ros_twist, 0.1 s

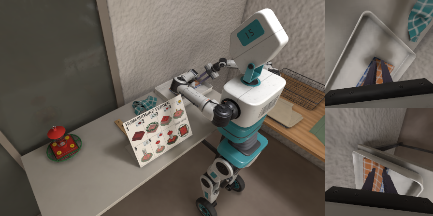R 603 -265 52, 53 29 -80, -84 2 -54, 27. L 596 -17 53, 44 1 -90, 69 64 34, 16. Base. Camera -314 923 1120, 56 -46 -69, -64 -77 0

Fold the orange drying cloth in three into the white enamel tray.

right_twist: {linear: {x: -0.037, y: 0.001, z: 0.017}, angular: {x: 0.00, y: 0.00, z: 0.00}}
right_gripper: {position: 0.034}
left_twist: {linear: {x: -0.033, y: 0.001, z: 0.015}, angular: {x: 0.00, y: 0.00, z: 0.00}}
left_gripper: {position: 0.030}
cmd_vel: {linear: {x: 0.000, y: 0.000}, angular: {z: 0.00}}
